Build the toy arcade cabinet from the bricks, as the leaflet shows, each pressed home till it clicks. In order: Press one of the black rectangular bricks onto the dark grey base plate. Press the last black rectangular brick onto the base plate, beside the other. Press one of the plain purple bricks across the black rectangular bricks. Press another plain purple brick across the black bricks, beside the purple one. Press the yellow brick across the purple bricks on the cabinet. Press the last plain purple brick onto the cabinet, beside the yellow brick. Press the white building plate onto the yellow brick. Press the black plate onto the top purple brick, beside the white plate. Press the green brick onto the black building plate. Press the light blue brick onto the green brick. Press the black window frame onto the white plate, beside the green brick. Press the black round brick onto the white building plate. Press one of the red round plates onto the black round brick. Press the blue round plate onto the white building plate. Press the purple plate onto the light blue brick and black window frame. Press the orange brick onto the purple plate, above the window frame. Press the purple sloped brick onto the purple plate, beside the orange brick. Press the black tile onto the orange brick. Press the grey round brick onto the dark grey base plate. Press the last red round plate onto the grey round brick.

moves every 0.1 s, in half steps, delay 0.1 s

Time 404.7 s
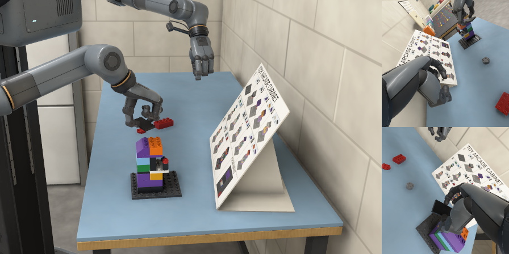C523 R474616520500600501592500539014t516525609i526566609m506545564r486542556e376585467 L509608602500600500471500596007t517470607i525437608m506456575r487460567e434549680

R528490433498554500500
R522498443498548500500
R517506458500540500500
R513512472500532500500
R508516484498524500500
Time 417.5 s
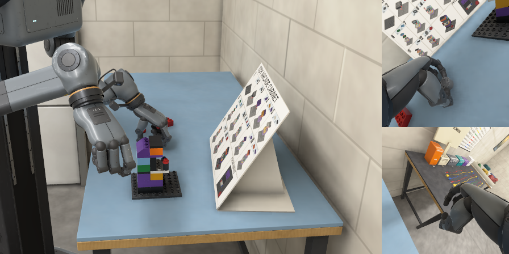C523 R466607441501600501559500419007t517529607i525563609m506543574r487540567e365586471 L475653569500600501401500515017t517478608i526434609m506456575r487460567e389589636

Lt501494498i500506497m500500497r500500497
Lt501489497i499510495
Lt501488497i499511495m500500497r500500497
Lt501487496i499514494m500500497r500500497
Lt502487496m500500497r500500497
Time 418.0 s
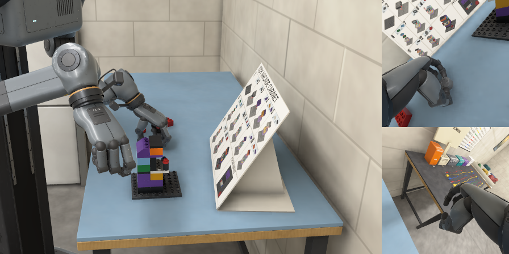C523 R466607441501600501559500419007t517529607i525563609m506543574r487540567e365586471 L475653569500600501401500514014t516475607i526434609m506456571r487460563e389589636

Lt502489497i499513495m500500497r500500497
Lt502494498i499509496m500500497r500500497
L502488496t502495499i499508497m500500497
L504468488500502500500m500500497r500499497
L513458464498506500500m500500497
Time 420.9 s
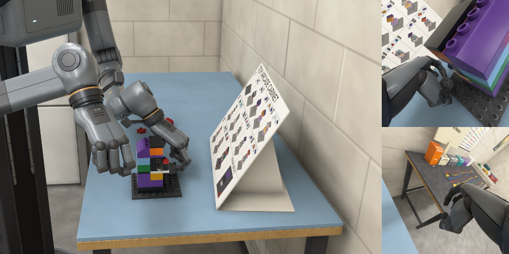C523 R466607441501600501559500419007t517529607i525563609m506543574r487540567e365587471 L491649524501600501405500531014t516475608i526434610m506455563r486457556e433597616

L500510502
hold
hold
Lt504487495i499515492
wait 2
L498504502
hold
L498504500
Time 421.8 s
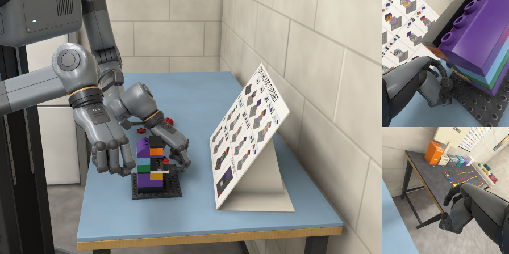C523 R466607441501600501559500419007t517529607i525563609m506543574r487540567e365587471 L491650524501600500405501531014t516475608i526434609m506455563r486457556e433597616

hold
L500504498
L502504500
hold
L502504504
L500504502
hold
L500508500
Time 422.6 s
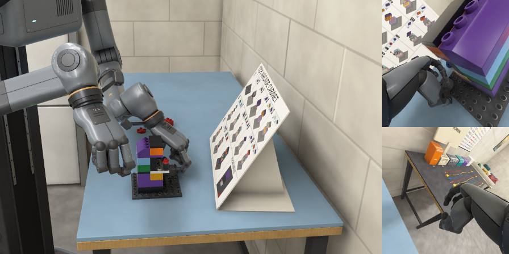C523 R466607441501600501559500419007t517529607i525563609m506543574r487540567e365587471 L491650524501600500405501531014t517475608i526434609m506455563r486457556e433597616

L500514500500500502500
L500518500e510498500
L500522502502500504500e516496504
L500522502
L500526502
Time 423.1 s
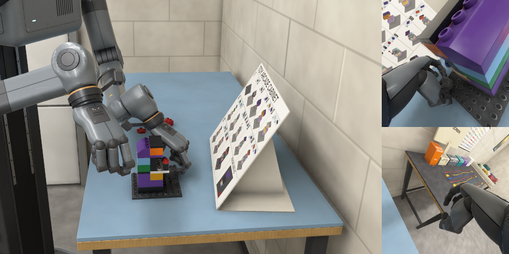C523 R466607441501600500559500419007t517529607i525563609m506543574r487540567e365586471 L491652524500600500405500532015t517475607i526434609m506455563r486457556e435597616

L500524500t502487496i499514494
hold
hold
L500510500t501494498i499508497
L500500502t501500500i500501500
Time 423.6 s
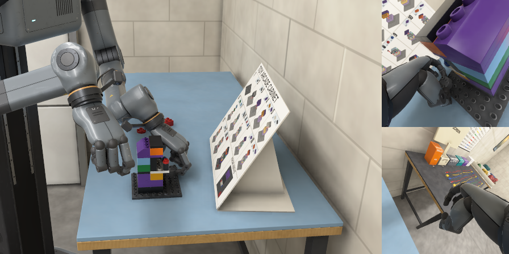C523 R466607441501600501559500419007t517529607i525563609m506543574r487540567e365586471 L491652524500600500405499531015t516475607i526433609m506455563r486457556e435597616

L500498502502500502500t500501500i500499500
Lt500502500i500499500
Lt500503500i500498500
L500496502t500503500i500497500
L500474502t501508501i501491500m500501504r500502504
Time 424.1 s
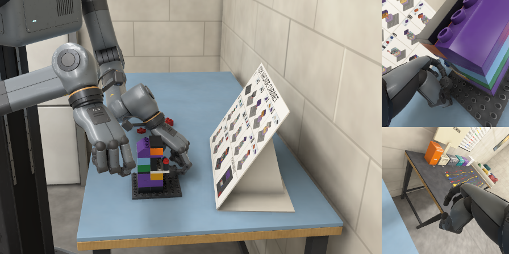C523 R466607441501600501559500419007t517529607i525563609m506543574r487540567e365586471 L491651525499600501405498531019t516478607i526430609m506455563r486457556e435597616

L496454510t501506501m500502507r500501505
L483458542500498500500m500502507r500501505
L470472577i500499500m500500507r500501505e468496573
L465484593500498500500r500501505e462490587
L463492595500498500500m500499503r500501504e456482587
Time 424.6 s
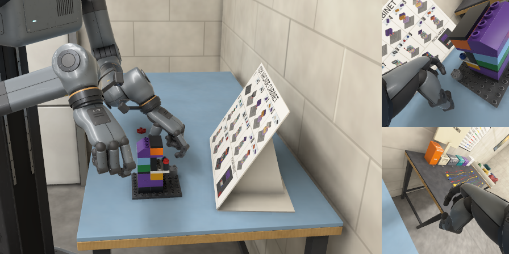C523 R466607441501600501559500419007t517529607i525563609m506543574r487540567e365587471 L485642539499600501405499530028t517484608i527423609m506456573r487459564e428596630

L465496593500498500500m500500502e454474587
L465498593
L465500593502498500500r500500501
L465500593
L465500591500498500500
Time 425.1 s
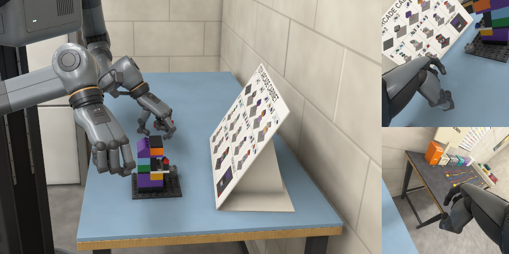C523 R466607441501600501559500419007t517529607i525563609m506543574r487540567e365586471 L476642565499600501404499528028t517484608i527423609m506456575r487459567e415586654

L465502593e456432579
L465502591e462426573
L466502587e462424563
L470502577e465428549
L474502567500498498500e471436537
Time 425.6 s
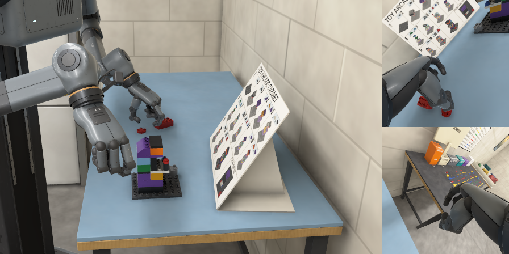C523 R466607441501600501559500419007t517529607i525563609m506543574r487540567e365586471 L466642589499600500404499527028t517484608i527423609m506456575r487459567e404565672

L479502553e477448527
L485500542e481458519
L489500532
L493502520
L496502510
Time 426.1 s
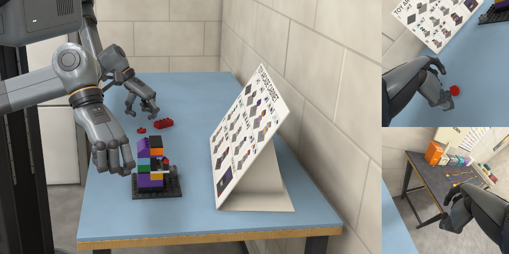C523 R466607441501600501559500419007t517529607i525563609m506543574r487540567e365586471 L462642600500600500404500527028t517484608i527423609m506456575r487459567e399555677

hold
hold
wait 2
L498512500
L498526502
L498534502
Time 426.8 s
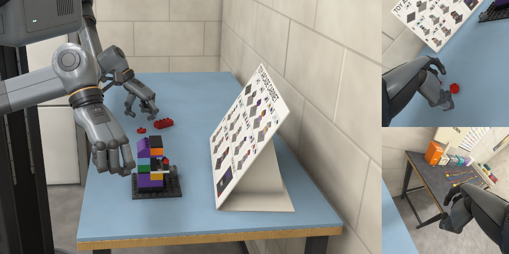C523 R466607441501600501559500419007t517529607i525563609m506543574r487540567e365586471 L462645601500600500404500527028t517484608i527423609m506456575r487459567e398556677

L498536500
L500532500
L500528500
L500524500
L500518500
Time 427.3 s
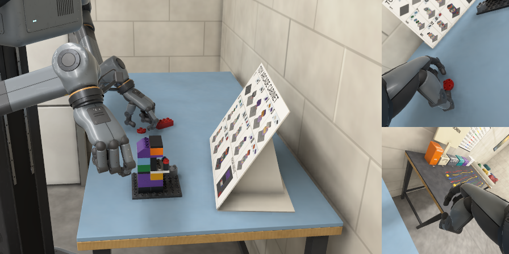C523 R466607441501600501559500419007t517529607i525563609m506543574r487540567e365586471 L462653601500600500404500527028t517484608i527423609m506456575r487459567e397561673

L500512502
L500508500
hold
hold
hold
L500502502t500495500i499505500e506498504
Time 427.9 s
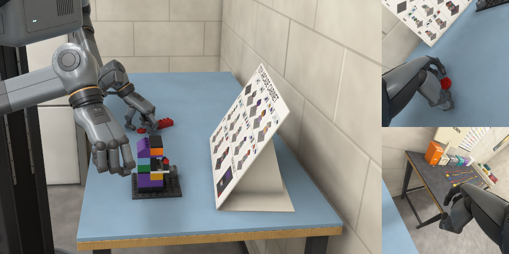C523 R466607441501600501559500419007t517529607i525563609m506543574r487540567e365586471 L462655601500600500404500527028t517484608i527423609m506456575r487459567e396562673

L500504502
Li499505500
Lt500497500i499505500
Li499505500
Lt500498500i499505500
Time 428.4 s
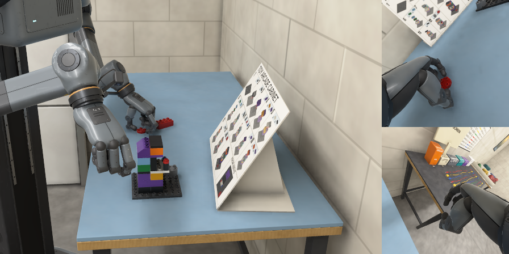C523 R466607441501600501559500419007t517529607i525563609m506543574r487540567e365587471 L462656601500600500404500527019t517479608i526430609m506456575r487459567e397562673

Lt500497500i499505500
Lt500497500i499505500
Lt500500499i500501499
Lt501497499i500503498m500500498r500500498
Lt501494498i500505497m500500497r500500497
Lm500500497
Lt500494499i499507498m500500497r500500497
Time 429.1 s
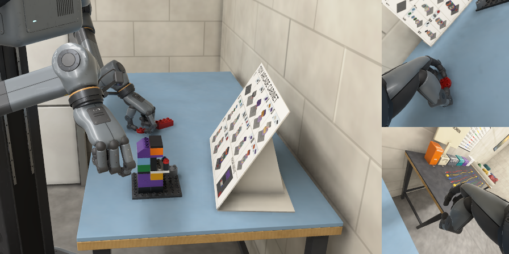C523 R466607441501600501559500419007t517529607i525563609m506543574r487540567e365587471 L462656601500600500404500527014t517476607i526434608m506456573r487459565e397562673

Lm500500497r500500497
Lm500500497r500500497
L500502500t501495498m500500497r500500497
hold
Li499508497m500500497r500499497
